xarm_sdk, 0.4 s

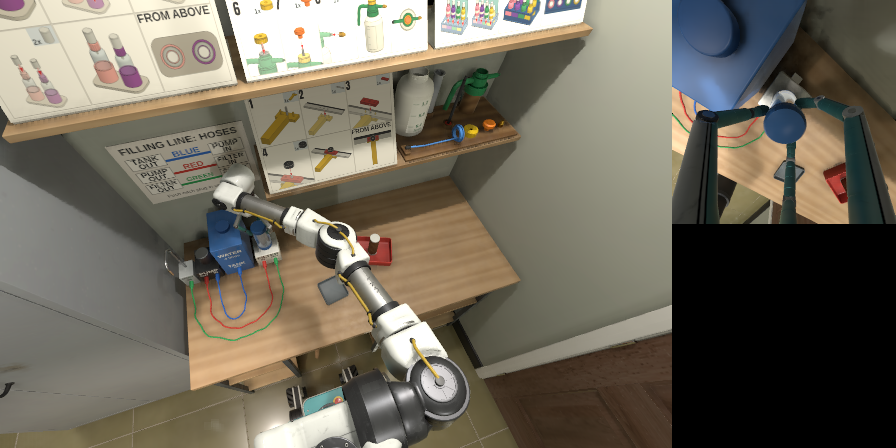R 702 70 1038, 0 0 -100, 14 -99 0, 51, tips 0 -31 198, 33 6 198, -18 25 198. Camera 44 -25 2017, 51 -17 -84, -31 -95 0
arm.set_servo_cartesian([702.3, 70.3, 1037.7, -179.9, 0.2, 7.8])
arm.set_gripper_position(249)
arm.move_thumb(0.0, -31.4, 198.3)
arm.move_index(33.4, 5.8, 198.5)
arm.move_middle(-18.1, 24.7, 198.2)

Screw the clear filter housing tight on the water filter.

arm.set_servo_cartesian([704.3, 70.3, 1050.9, -179.9, 0.1, 6.6])
arm.set_gripper_position(272)
arm.move_thumb(0.0, -34.2, 198.5)
arm.move_index(35.4, 7.6, 198.6)
arm.move_middle(-21.0, 26.1, 198.5)
